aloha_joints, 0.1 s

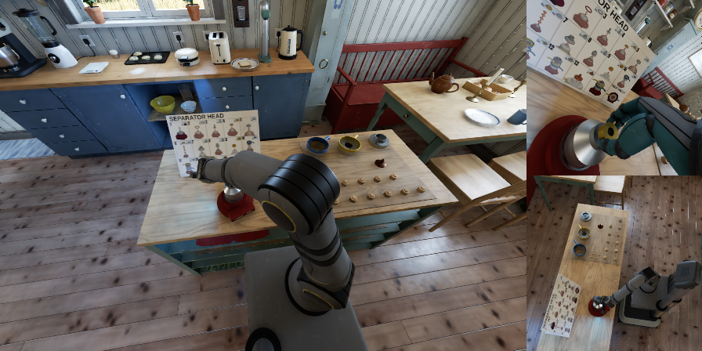R joints -51 18 -11 111 -44 46 98, 438 214 165, -1 1 -100, 89 -45 -2, 22, tips 12 22 104, 20 57 105, 5 56 105. Torso joints 560. Base. Head -8 52. Camera 13 148 725, 61 -9 -79, -15 -99 0
[-0.890, 0.306, -0.189, 1.940, -0.765, 0.795, 1.711, 0.27, 0.012, 0.022, 0.104, 0.020, 0.057, 0.105, 0.005, 0.056, 0.105, 0.560, 0.000, 0.000, 0.000, -0.148, 0.908]

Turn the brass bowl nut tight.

[-0.926, 0.527, -0.214, 1.619, -0.551, 1.233, 2.060, 0.08, 0.016, 0.042, 0.098, 0.019, 0.048, 0.102, 0.005, 0.047, 0.102, 0.560, 0.000, 0.000, 0.000, -0.148, 0.908]
